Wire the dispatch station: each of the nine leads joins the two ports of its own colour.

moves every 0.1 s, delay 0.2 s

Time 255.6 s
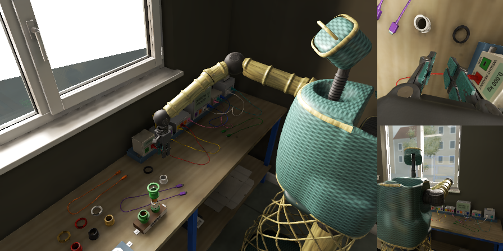C536 R467759540498600498425500566030e564649593

R507500484499464500500e500509502
R507501484499464500500e500508501
R507501484499464500500e499506499
R507501484500463500500e498507498
R507500484500463500500e498507498
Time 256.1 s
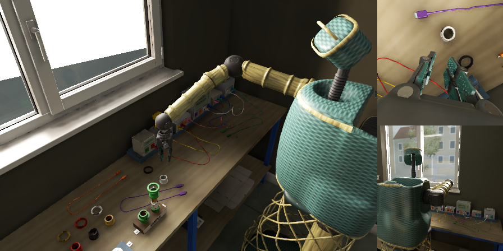C536 R471759530500600496400500496030e563654593

R507500484499464500500e498507498
R507502484499464499500e498507497
R507502483499464499500e496509495
R507502482499464500500e495509494
R507503482500464500500e496508494
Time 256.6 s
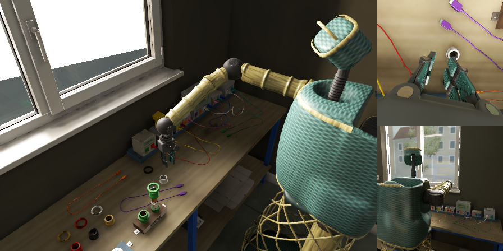C536 R474760523503600496421500438030e562657592

R508504482500464499500
R509506481499464499500
R509508480500464499500e494509490
R509510479500465499500
R508511480500469500500
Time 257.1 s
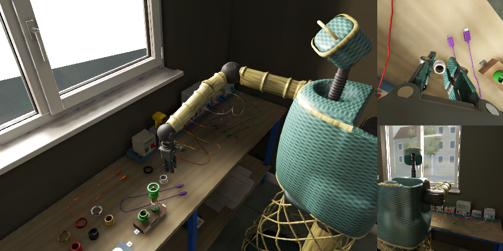C536 R478762513506600499478500402030e559661588

R508512482500475500500e494508489
R507513483500481500500e496511492
R506511487500487499500
R503506492500492500500
R501503496
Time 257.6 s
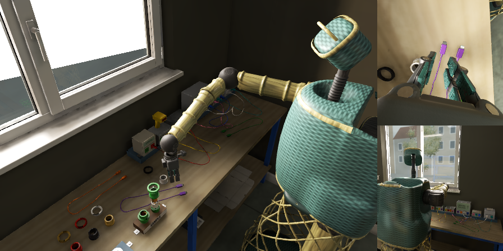C536 R483768502506600502530500405030e556666582

R501501499500499500500
hold
hold
hold
Re502510505
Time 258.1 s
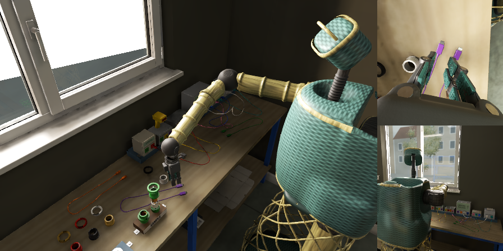C536 R484770500506600503538500407030e555667580

hold
hold
hold
R500500498
hold
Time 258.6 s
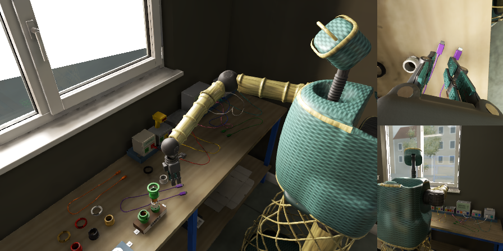C536 R484770500506600503538500407030e556669582

hold
hold
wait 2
R500509503500501500500
R500519506500502500500
R500525506e501516501
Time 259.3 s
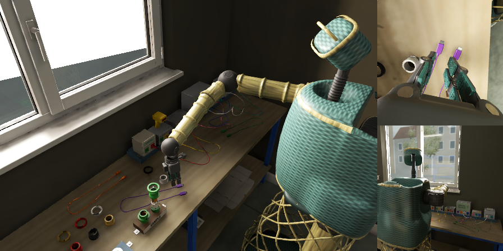C536 R484770500506600503537500407030e556670581

R500525505500501500500e502517502
R500522502
R500516500
R500509499
R500505500
